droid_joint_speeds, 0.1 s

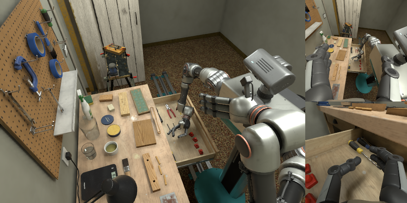R joints -24 69 -48 92 -142 -46 -98, 252 -330 83, 72 63 -29, 68 -72 10, 23, tips 0 3 137, 23 41 146, 0 44 146, -23 86 138. L joints 97 25 -29 94 -56 88 -95, 350 58 879, -15 -89 -43, -99 15 3, 126, tips 0 76 145, 23 -74 147, 0 -74 147, -23 -74 147. Torso joints 811. Base. Camera 723 381 1318, -25 -66 -71, -92 40 -4

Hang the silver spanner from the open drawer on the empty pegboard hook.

[0.03, -0.29, 0.13, -0.11, 0.31, 0.24, -0.10, 0.82, 0.000, 0.000, 0.000, 0.000, 0.000, 0.000, 0.000, 0.000, 0.000, 0.000, 0.012, -0.005, 0.00, 0.00, 0.00, 0.00, 0.00, 0.00, 0.00, 0.00, 0.000, 0.000, 0.000, 0.000, 0.000, 0.000, 0.000, 0.000, 0.000, 0.000, 0.000, 0.000, 0.000, 0.000, 0.000, 0.00]
